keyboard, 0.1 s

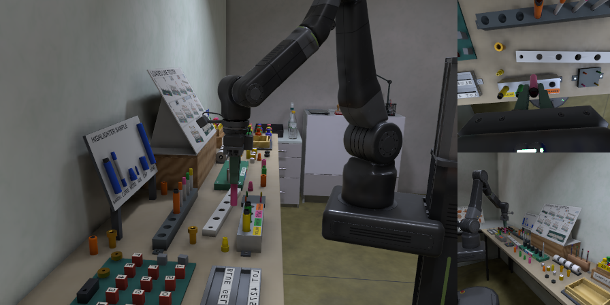R 17 293 950, -1 100 0, 12 0 99, 17. Base. Camera 437, 0 23 97, 100 0 0

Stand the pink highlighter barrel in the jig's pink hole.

> d12 f3 x6
